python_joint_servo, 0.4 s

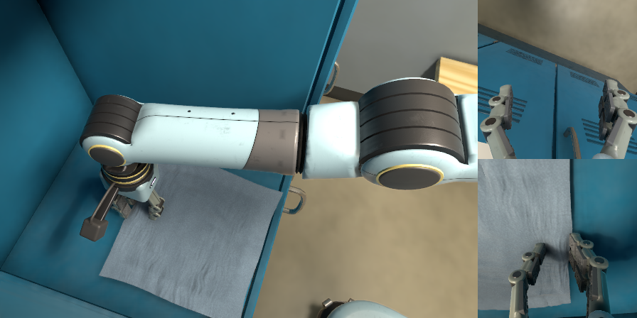R joints 74 9 10 7 -81 101, 677 -329 1025, 6 7 -100, 93 -35 4, 34. L joints 23 0 77 0 -100 0, 500 241 879, 0 0 -100, 0 100 0, 104. Torso joints 582. Camera 540 -108 1636, -5 -46 -89, -100 4 3
right.servo_j([1.287, 0.158, 0.181, 0.123, -1.413, 1.766])
right.gripper.move(0.034)
left.servo_j([0.407, 0.000, 1.352, 0.000, -1.753, 0.000])
left.gripper.move(0.104)
torso.move(0.582)

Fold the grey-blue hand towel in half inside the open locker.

right.servo_j([1.236, 0.159, 0.274, 0.132, -1.449, 1.772])
right.gripper.move(0.016)
left.servo_j([0.409, -0.001, 1.350, -0.001, -1.754, 0.000])
